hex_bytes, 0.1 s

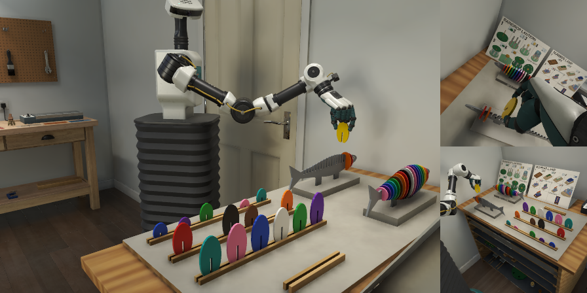R 450 208 1245, 14 99 6, 58 -3 -82, 27, tips 15 18 124, 15 75 125, 6 45 63, -10 43 56, -22 42 51. Base. Camera 439, 0 22 98, 100 1 0

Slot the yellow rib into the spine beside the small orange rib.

8037F48F58088097DCDFD800800800800800800800800800800800800800800800800800800
